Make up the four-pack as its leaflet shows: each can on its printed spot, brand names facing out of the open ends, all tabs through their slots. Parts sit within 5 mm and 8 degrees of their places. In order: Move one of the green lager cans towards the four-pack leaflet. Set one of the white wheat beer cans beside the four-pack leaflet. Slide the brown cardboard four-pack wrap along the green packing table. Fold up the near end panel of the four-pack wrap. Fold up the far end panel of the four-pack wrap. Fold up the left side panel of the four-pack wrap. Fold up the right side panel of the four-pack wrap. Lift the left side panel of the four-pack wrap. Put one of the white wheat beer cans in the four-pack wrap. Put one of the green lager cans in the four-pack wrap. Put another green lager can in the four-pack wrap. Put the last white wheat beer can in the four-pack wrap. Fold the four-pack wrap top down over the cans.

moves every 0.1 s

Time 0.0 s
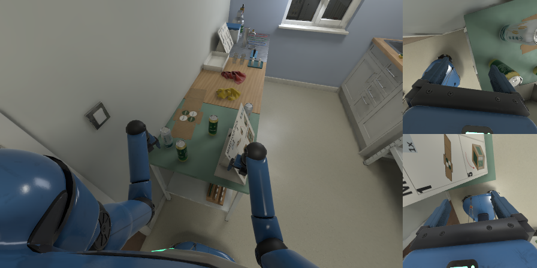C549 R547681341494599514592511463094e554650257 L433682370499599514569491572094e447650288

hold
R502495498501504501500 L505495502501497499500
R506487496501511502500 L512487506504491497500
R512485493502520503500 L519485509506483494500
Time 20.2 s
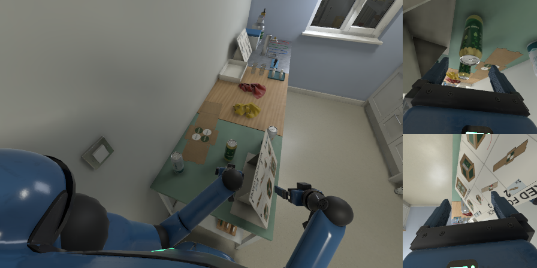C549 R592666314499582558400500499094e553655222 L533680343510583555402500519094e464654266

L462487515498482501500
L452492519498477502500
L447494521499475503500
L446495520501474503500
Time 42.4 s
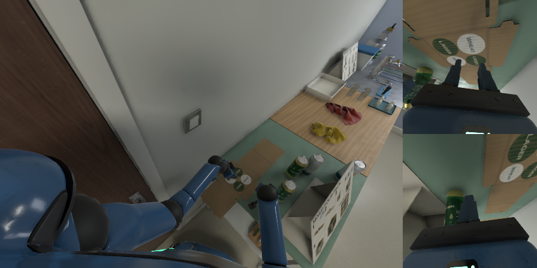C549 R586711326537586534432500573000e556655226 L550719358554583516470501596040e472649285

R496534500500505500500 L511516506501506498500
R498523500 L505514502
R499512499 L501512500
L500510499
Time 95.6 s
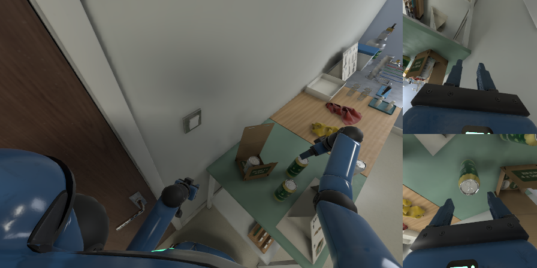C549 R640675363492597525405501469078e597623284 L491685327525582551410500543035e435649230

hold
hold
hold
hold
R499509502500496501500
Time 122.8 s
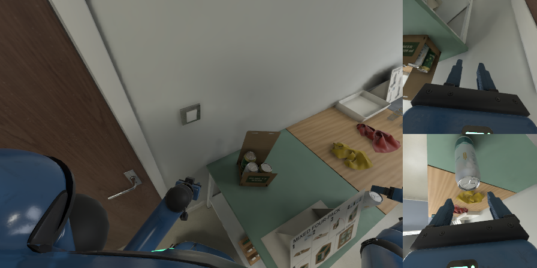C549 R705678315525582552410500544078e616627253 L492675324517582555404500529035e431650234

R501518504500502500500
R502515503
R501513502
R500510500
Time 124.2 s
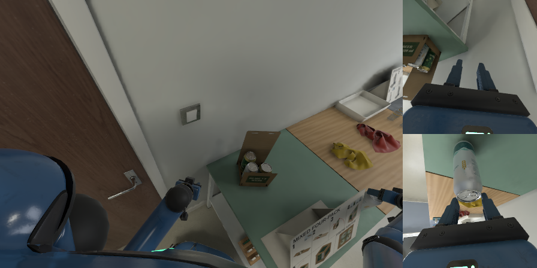C549 R705687316526582551411500545051e618626254 L492675324517582555404500529035e431650234

R500500500500500500460
R500500500500500500490
R499494502500501500490
R498485505500503500490
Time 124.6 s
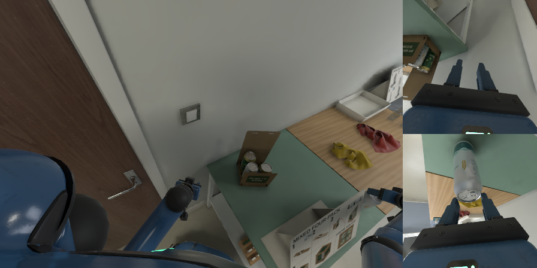C549 R704686316526582550411500546051e617626254 L492675324517582555404500529035e431650234

R493473510501506500500
R484465514501510500500
R476464518500514499500
R470467522500518499500
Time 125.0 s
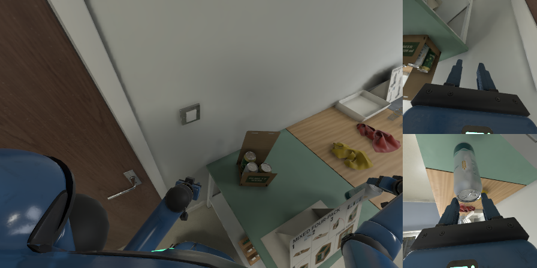C549 R697672323535582545421500562051e609632256 L492675324517582555404500529035e431650234

R467472524501520500500
R466478523501520500500
R464486522500520500500
R461495520500520500500
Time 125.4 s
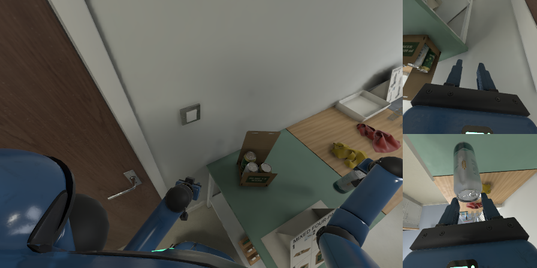C549 R681665333548582532444501583051e597637262 L492675324517582555404500529035e431650234

R460506518501520500500
R459518516501519500500
R460523516501518500500
R461523517501518500500
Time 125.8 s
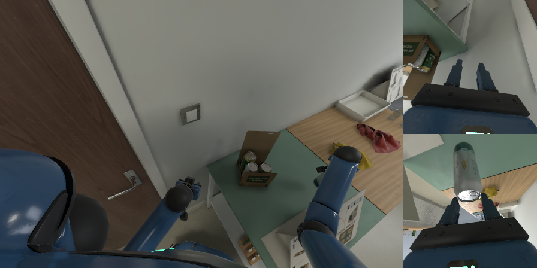C549 R666672340554582519467500595051e586641266 L492675324517582555404500529035e431650234

R462519520500519501500
R463514521500520501500
R465510521501520500500
R467510519501518500500
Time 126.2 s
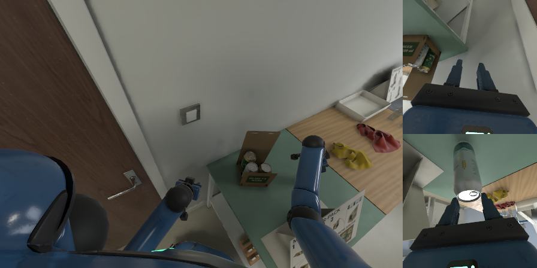C549 R650680349557582502497500600051e580637276 L492675324517582555404500529035e431650234

R473509515500514500500
R481509510500509500500
R490509505501505500500
R496509502
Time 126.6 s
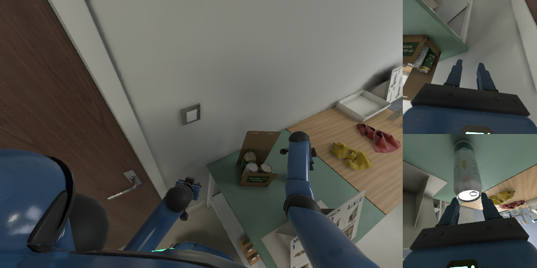C550 R642685354557582493513499599051e578632283 L492675324517582555404500529035e431650234

R499506500500500501500
hold
R499500499
hold
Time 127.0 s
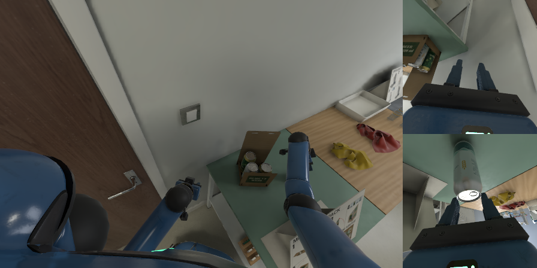C549 R641687354557582493513499599051e578632284 L492675324517582555404500529035e431650234

hold
R500502499500500500527
hold
hold
hold
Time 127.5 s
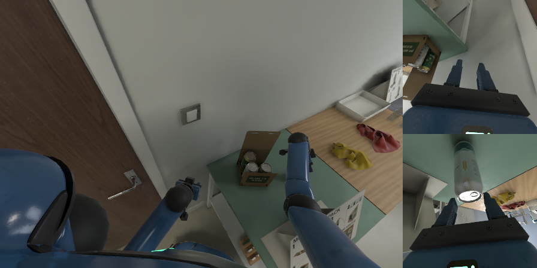C549 R641687354557582493513499599069e579632284 L492675324517582555404500529035e431650234

hold
hold
R498493500
R496483500
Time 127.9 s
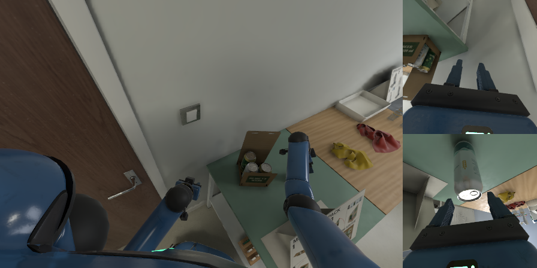C549 R641685354557582493513499599078e578632284 L492675324517582555404500529035e431650234

R494477501499498501500
R494476500498496502500
R496480500498490504500
R498488500497482507500
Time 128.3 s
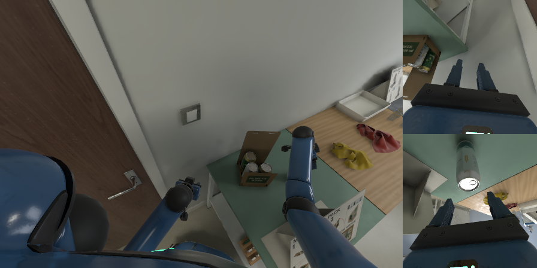C549 R639676354553585498501502600078e578633282 L492675324517582555404500529035e431650234

R500494499496478509500
R501497499496476509500
R501498500497476508500
R500498500498475507500
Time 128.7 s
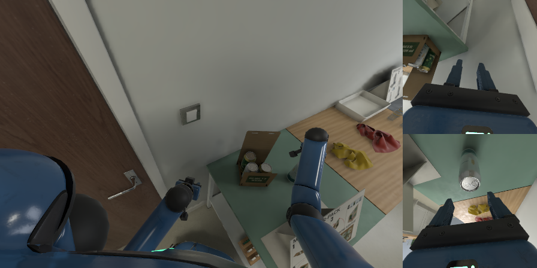C549 R639675354542590509469505595078e580636278 L492675324517582555404500529035e431650234

R500498499499475506500
R500499499500475505500
R500498499501475504500
R501498499502474504500
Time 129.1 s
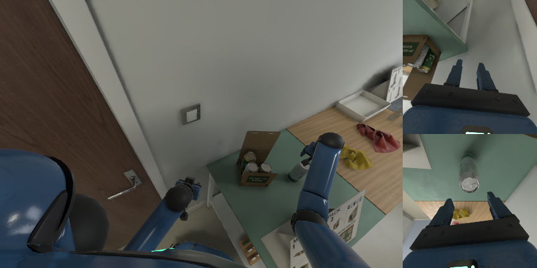C549 R639674354528593523434502575078e583638274 L492675324517582555404500529035e431650234

R501498500503474503500
R500498499504475502500
R500497499504475501500
R500497499505475500500
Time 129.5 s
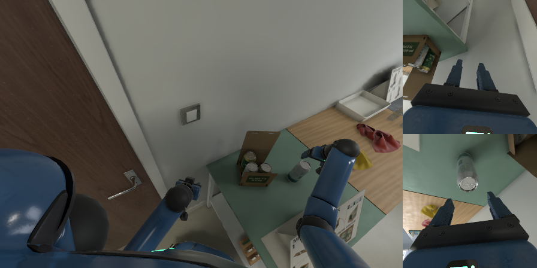C549 R639673354512592538408496539078e586639270 L492675324517582555404500529035e431650234

R500498500507475499500
R501498499508475498500
R501499499508476498500
R500501500509477497500
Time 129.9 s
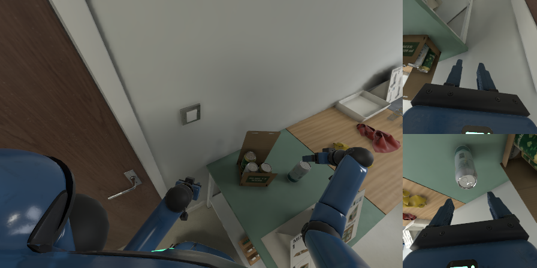C549 R639672354497586550400496502078e589640266 L492675324517582555404500529035e431650234

R500504501508480497500
R500509502506485497500
R499508502504491498500
R499504501502497499500
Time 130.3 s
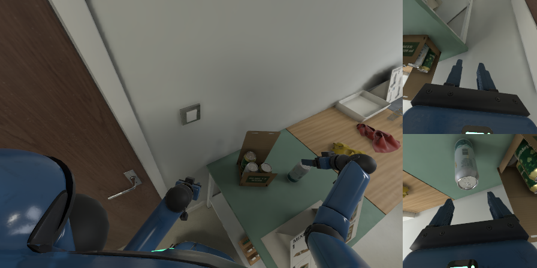C549 R639675354490582556402500482078e591640264 L492675324517582555404500529035e431650234

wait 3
R500500499
hold
R500500499
R500500499
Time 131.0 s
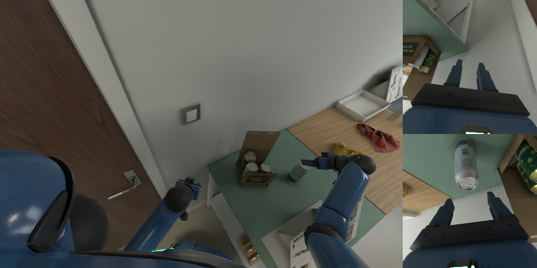C549 R639676354490582556402501482078e590640264 L492675324517582555404500529035e431650234

hold
hold
R500508502500498501500
R500517505500496501500
R500519506500496500500
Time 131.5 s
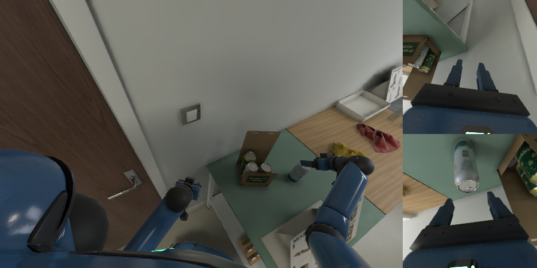C549 R639679355488582556402500479078e592639265 L492675324517582555404500529035e431650234

R499517506
R499514504
R499511501
R499506500
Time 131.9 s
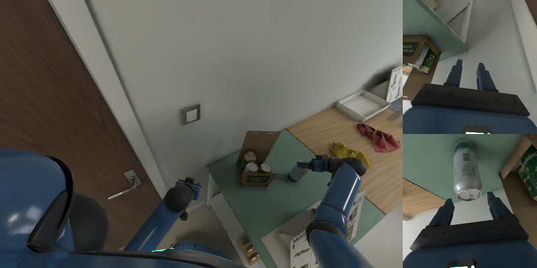C549 R639686357487582556403500478078e592639266 L492675324517582555404500529035e431650234

hold
hold
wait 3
R500499501
hold
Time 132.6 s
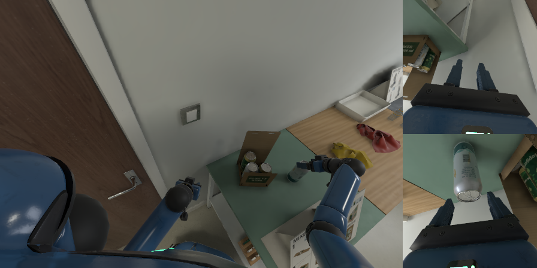C549 R639687357487582556403500478078e592639266 L492675324517582555404500529035e431650234

hold
R500500500
hold
R500500500500500500460
R500500500500500500460
R500499500500500500460
hold
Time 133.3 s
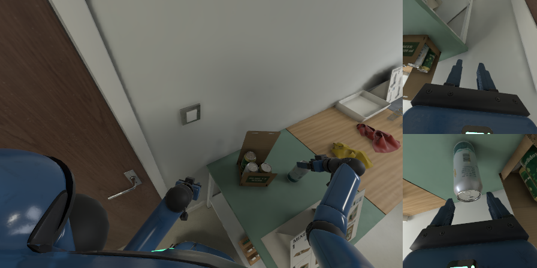C549 R639686357487582556403500478067e592638266 L492675324517582555404500529035e431650234

R500500499500500500460
R500500499500500500460
R500500500500500500490
R500500500500500500490
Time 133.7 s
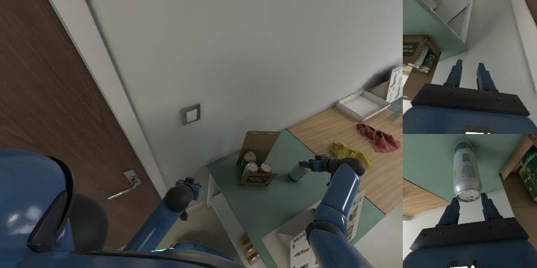C549 R639686357487582556403500478051e592639266 L492675324517582555404500529035e431650234

R499495500500500500490
R498485501
R493475505501503500500
R483470509501506500500
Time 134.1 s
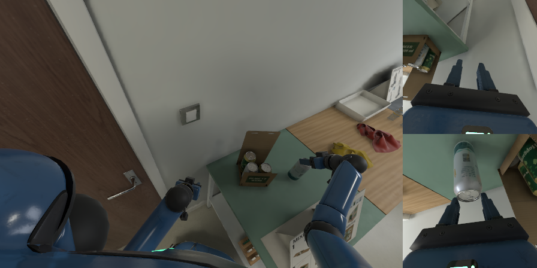C550 R637681358488582556402500480051e590639265 L492675324517582555404500529035e430650234

R471473513500509500500
R462478518500512500500
R459484520501512500500
R460489518501510500500
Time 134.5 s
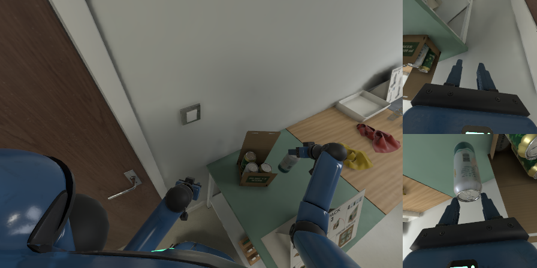C549 R622672365498582557400500496051e581642267 L492675324517582555404500529035e431650234

R466494512501507501500
R473499505501504501500
R483500501
R492499500500500500500
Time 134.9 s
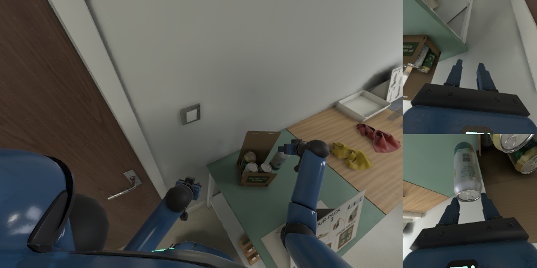C549 R610672369502582557400500504051e575644266 L492675324517582555404500529035e431650234

hold
hold
hold
R492498498
R483498498500501500500
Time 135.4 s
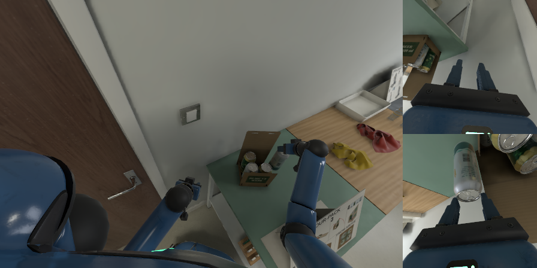C549 R609672369502582557400500504051e574645266 L492675324517582555404500529035e431650234

R476498499
R471497500
R470498500
R472498500
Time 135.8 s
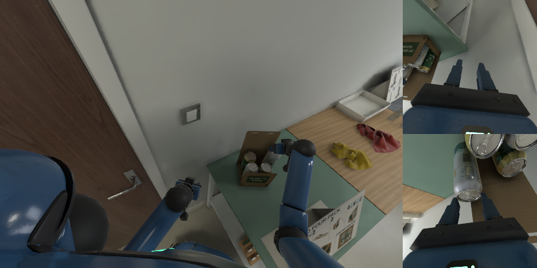C549 R597672369502582557400500505051e569647264 L492675324517582555404500529035e431650234

R477500500
R482501500
R487501500
R491503499
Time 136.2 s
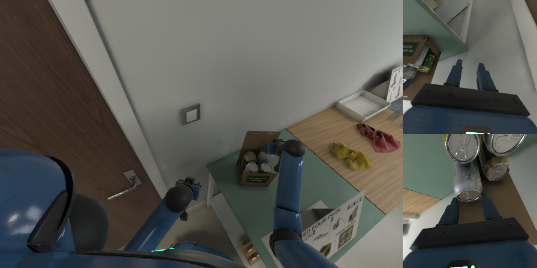C549 R588673370502582557400500504051e566648262 L492675324517582555404500529035e431650234

R495507499
R498510500
R500514500
R500515500
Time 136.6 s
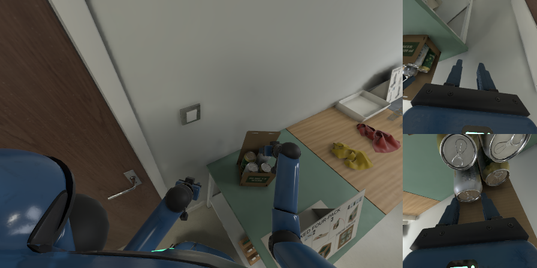C549 R587678370502582557400500504051e565648261 L492675324517582555404500529035e431650234

R500515499
R500513500
R500511499
R500507499
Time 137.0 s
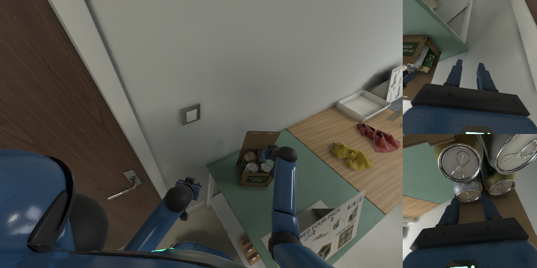C549 R587685370502582557400500504051e565649260 L492675324517582555404500529035e431650234

hold
R500499499
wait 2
R500500500500500500510
R500500500500500500508
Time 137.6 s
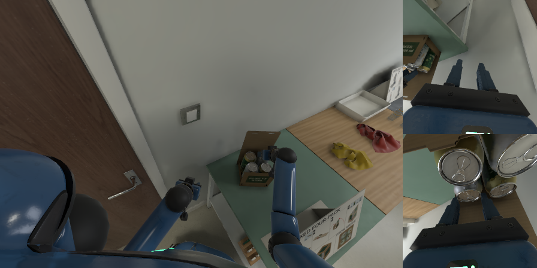C549 R587686370502582557400499504051e565649260 L492675324517582555404500529035e431650234

hold
hold
R500497499
R500491499
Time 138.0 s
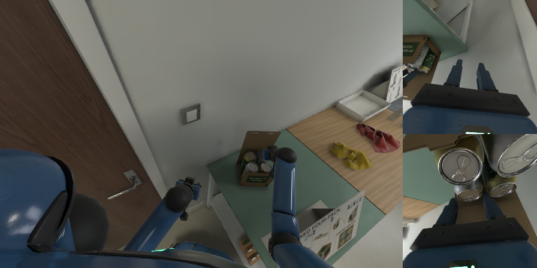C549 R587685370502582557400500504059e565649260 L492675324517582555404500529035e431650234

R500485497
R500481495
R499480494
R499482494
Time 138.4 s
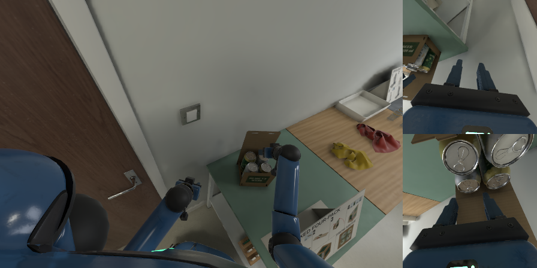C549 R587678369502582557400500504059e565649260 L492675324517582555404500529035e431650234

R500487496
hold
R500499500
hold
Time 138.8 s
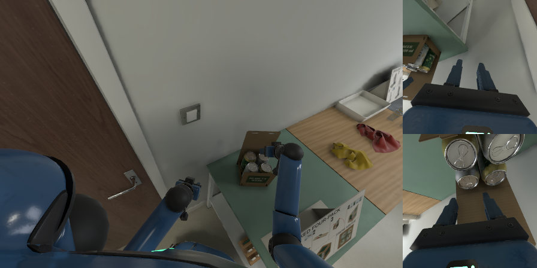C549 R587674367502582557400500504059e565649260 L492675324517582555404500529035e431650234

hold
R499486499500500499460
R498472500500500498460
R494461502501501497460
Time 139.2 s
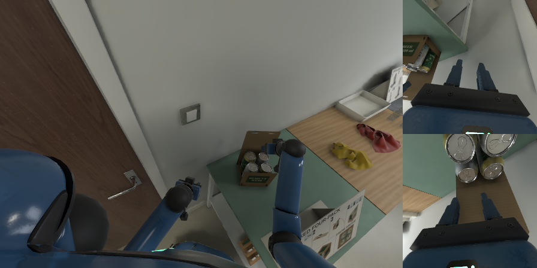C549 R587666368504582557400502505044e565648262 L492675324517582555404500529035e431650234

R491454506502501496460
R490451512505499496464
R490454519507497499500
R489465527502498502500
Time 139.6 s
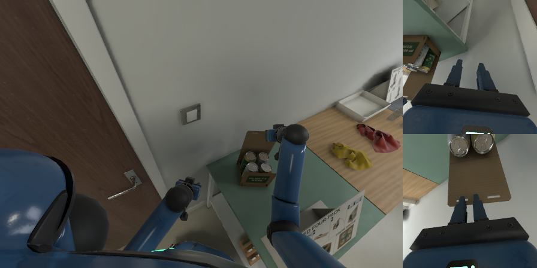C549 R582646374505577563400505503019e565645269 L492675324517582555404500529035e431650234

R488477533496500504500
R492490533494501504500
R496502528496501503500
R499513518498500501500
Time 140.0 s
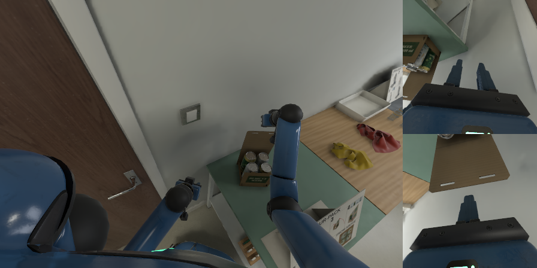C550 R579643387502582557400500504000e566635284 L492675324517582555404500529035e431650234

R500519508
R500519498
R500515492
R500508488
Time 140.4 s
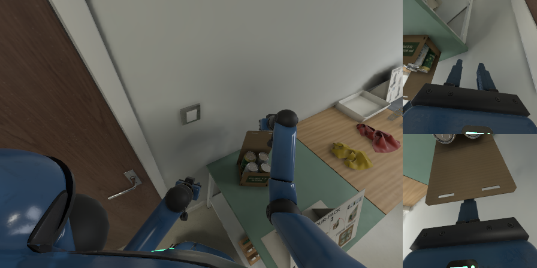C549 R579651387502582557400500504000e565636282 L492675324517582555404500529035e431650234

R499504483
R499503478
R499505473
R499509466
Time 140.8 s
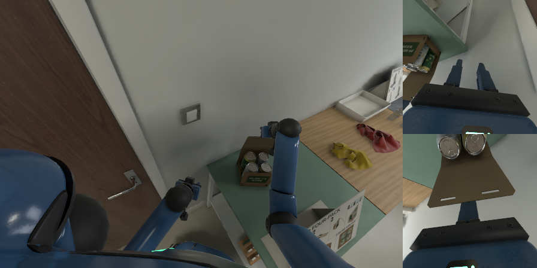C549 R579652376502582558400500504000e565642275 L492675324517582555404500529035e431650234

R499512462
R499516461
R499519462
R499524465
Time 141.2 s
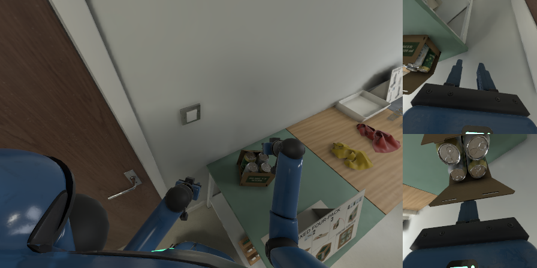C549 R578660359502582558400500504000e562650259 L492675324517582555404500529035e431650234

R499527469
R499528475
R499527481
R499523487
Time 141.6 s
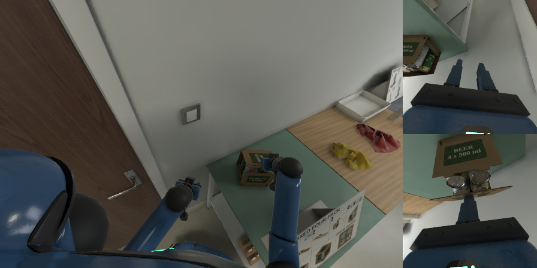C549 R577672349502582557400500504000e560654244 L492675324517582555404500529035e431650234

R500519491
R500515494
R500512496
R500510498
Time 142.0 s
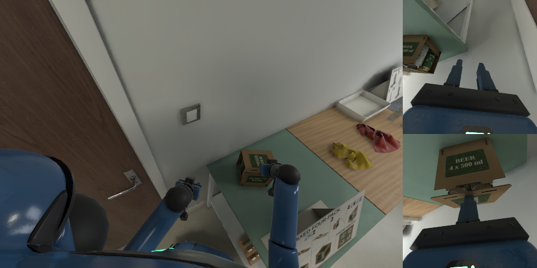C549 R578678346502582558400500504000e559655239 L492675324517582555404500529035e431650234

R500510498
R500510498
R500509498
R499505499
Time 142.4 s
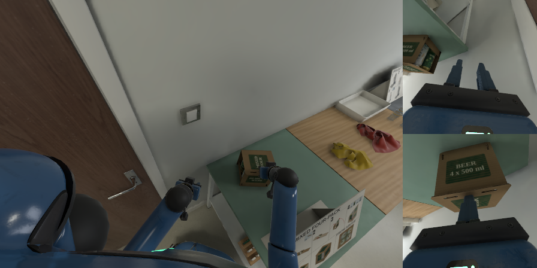C549 R577682346502582557400500504000e558655237 L492675324517582555404500529035e431650234

hold
R500500499
hold
R500500500
hold
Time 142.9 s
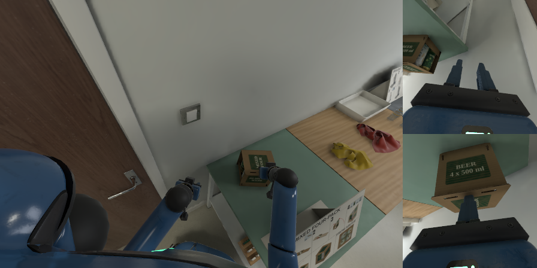C549 R577683345502582557400500504000e558655237 L492675324517582555404500529035e431650234

hold
R500502500
R500504500
R500505500
